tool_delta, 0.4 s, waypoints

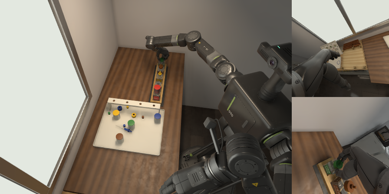R 128 1034 1184, 1 100 -2, 91 0 41, 29, tips 14 24 124, 24 69 126, 6 67 126, -9 39 58, -22 40 53. L 103 594 140, 1 100 0, 96 0 28, 96, tips 15 12 123, 21 -106 124, 4 -106 125, -13 -107 122, -28 -104 102. Base. Camera 1154, 0 79 61, 100 0 0

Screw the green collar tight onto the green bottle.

R500502499500500403515t501493500i500507500m500509500r500500504l500500505 L499502500500500500500 B500500500
